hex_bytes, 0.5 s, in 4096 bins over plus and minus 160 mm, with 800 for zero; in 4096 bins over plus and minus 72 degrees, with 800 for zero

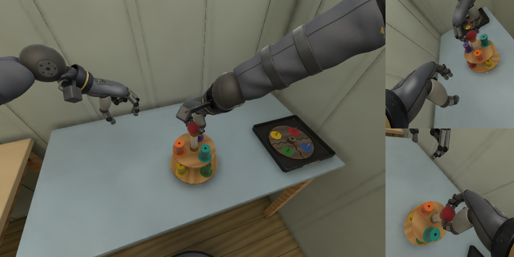R 5 402 366, 0 100 0, -55 0 83, 37, tips 15 20 124, 24 73 126, 6 72 125, -10 42 56, -22 42 51. L -214 368 386, -1 100 0, -79 -1 -61, 54, tips 15 -12 124, 24 -81 126, 6 -81 126, -10 -40 66, -22 -39 60. Base. Head 0 48. Camera 630, 0 74 67, 100 0 0

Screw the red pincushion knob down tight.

7FA80E7FA7FD806E4EC44800800800800800800800800800800800800800800800800800800800800800703800800800800800800800800800800800800800800800800800800800800
